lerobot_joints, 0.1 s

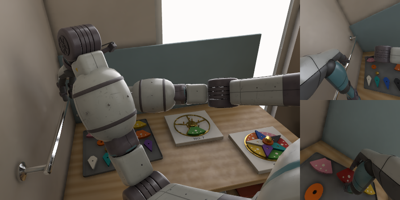R joints 69 22 -67 66 23 -81 80, 887 -169 56, 1 -2 -100, 79 -61 2, 33, tips 22 20 153, 21 93 155, 8 54 86. L joints 54 -10 -6 106 -10 -115 3, 723 70 361, 0 0 -100, -100 0 0, 119, tips 21 14 152, 30 -130 154, 6 -130 154. Torso joints 561. Base. Camera 104 377 723, 60 -63 -50, -74 -67 -5
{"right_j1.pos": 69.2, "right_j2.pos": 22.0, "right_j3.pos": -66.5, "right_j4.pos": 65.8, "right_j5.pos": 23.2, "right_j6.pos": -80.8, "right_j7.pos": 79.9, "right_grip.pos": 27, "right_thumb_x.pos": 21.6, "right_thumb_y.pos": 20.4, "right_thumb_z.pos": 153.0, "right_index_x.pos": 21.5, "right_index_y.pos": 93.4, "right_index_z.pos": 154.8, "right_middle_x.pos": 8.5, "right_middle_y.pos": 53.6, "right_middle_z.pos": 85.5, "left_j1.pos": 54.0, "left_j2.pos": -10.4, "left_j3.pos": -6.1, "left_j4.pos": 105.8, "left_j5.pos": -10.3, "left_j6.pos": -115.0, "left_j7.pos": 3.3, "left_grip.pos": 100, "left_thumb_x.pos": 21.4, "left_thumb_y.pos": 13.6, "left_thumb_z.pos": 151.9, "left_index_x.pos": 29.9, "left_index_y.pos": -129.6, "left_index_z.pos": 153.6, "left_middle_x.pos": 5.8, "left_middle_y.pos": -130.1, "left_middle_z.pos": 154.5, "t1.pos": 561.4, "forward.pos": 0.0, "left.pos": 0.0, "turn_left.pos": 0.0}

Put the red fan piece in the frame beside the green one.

{"right_j1.pos": 69.2, "right_j2.pos": 27.6, "right_j3.pos": -65.1, "right_j4.pos": 74.9, "right_j5.pos": 25.8, "right_j6.pos": -82.8, "right_j7.pos": 76.1, "right_grip.pos": 15, "right_thumb_x.pos": 22.1, "right_thumb_y.pos": 25.8, "right_thumb_z.pos": 152.2, "right_index_x.pos": 21.9, "right_index_y.pos": 88.2, "right_index_z.pos": 154.3, "right_middle_x.pos": 8.5, "right_middle_y.pos": 54.2, "right_middle_z.pos": 82.7, "left_j1.pos": 53.9, "left_j2.pos": -10.4, "left_j3.pos": -6.3, "left_j4.pos": 105.9, "left_j5.pos": -10.4, "left_j6.pos": -115.1, "left_j7.pos": 3.4, "left_grip.pos": 100, "left_thumb_x.pos": 21.4, "left_thumb_y.pos": 13.5, "left_thumb_z.pos": 151.9, "left_index_x.pos": 30.0, "left_index_y.pos": -129.6, "left_index_z.pos": 153.6, "left_middle_x.pos": 5.8, "left_middle_y.pos": -130.1, "left_middle_z.pos": 154.5, "t1.pos": 561.4, "forward.pos": 0.1, "left.pos": -0.1, "turn_left.pos": 0.0}
